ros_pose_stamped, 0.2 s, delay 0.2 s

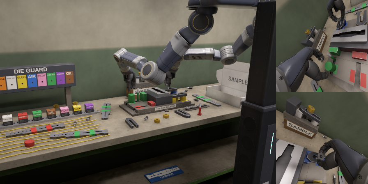R 562 37 123, 0 0 -100, 97 -26 0, 21, tips 15 29 124, 24 65 125, 7 67 125, -10 43 56, -22 41 51. L 565 307 128, 0 0 -100, -71 71 0, 51, tips 15 -13 125, 24 -80 126, 6 -80 126, -10 -40 66, -22 -39 60. Base. Camera -776 953 518, 85 -44 -27, -46 -89 1
right_pose: {position: {x: 0.5619, y: 0.0369, z: 0.1226}, orientation: {x: 0.794, y: 0.608, z: -0.001, w: 0.001}}
right_gripper: {position: 0.0215}
right_thumb: {thumb_x: 0.0153, thumb_y: 0.0295, thumb_z: 0.1242}
right_index: {index_x: 0.0238, index_y: 0.0653, index_z: 0.1252}
right_middle: {middle_x: 0.0066, middle_y: 0.0666, middle_z: 0.1250}
right_ring: {ring_x: -0.0099, ring_y: 0.0431, ring_z: 0.0556}
right_little: {little_x: -0.0218, little_y: 0.0414, little_z: 0.0506}
left_pose: {position: {x: 0.5652, y: 0.3067, z: 0.1276}, orientation: {x: 0.384, y: -0.923, z: 0.001, w: 0.002}}
left_gripper: {position: 0.0515}
left_thumb: {thumb_x: 0.0146, thumb_y: -0.0135, thumb_z: 0.1245}
left_index: {index_x: 0.0235, index_y: -0.0798, index_z: 0.1260}
left_middle: {middle_x: 0.0064, middle_y: -0.0801, middle_z: 0.1258}
left_ring: {ring_x: -0.0097, ring_y: -0.0404, ring_z: 0.0659}
left_little: {little_x: -0.0217, little_y: -0.0388, little_z: 0.0596}
base: {forward: 0.0000, left: 0.0000, turn_left: 0.000}

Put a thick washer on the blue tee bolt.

right_pose: {position: {x: 0.5627, y: 0.0357, z: 0.1213}, orientation: {x: 0.794, y: 0.608, z: 0.000, w: 0.001}}
right_gripper: {position: 0.0070}
right_thumb: {thumb_x: 0.0160, thumb_y: 0.0427, thumb_z: 0.1207}
right_index: {index_x: 0.0229, index_y: 0.0599, index_z: 0.1237}
right_middle: {middle_x: 0.0063, middle_y: 0.0598, middle_z: 0.1227}
right_ring: {ring_x: -0.0101, ring_y: 0.0433, ring_z: 0.0555}
right_little: {little_x: -0.0214, little_y: 0.0414, little_z: 0.0505}
left_pose: {position: {x: 0.5653, y: 0.3067, z: 0.1275}, orientation: {x: 0.384, y: -0.923, z: 0.000, w: 0.002}}
left_thumb: {thumb_x: 0.0147, thumb_y: -0.0131, thumb_z: 0.1245}
left_index: {index_x: 0.0235, index_y: -0.0796, index_z: 0.1260}
left_middle: {middle_x: 0.0065, middle_y: -0.0805, middle_z: 0.1258}
left_ring: {ring_x: -0.0097, ring_y: -0.0404, ring_z: 0.0651}
left_little: {little_x: -0.0216, little_y: -0.0387, little_z: 0.0596}
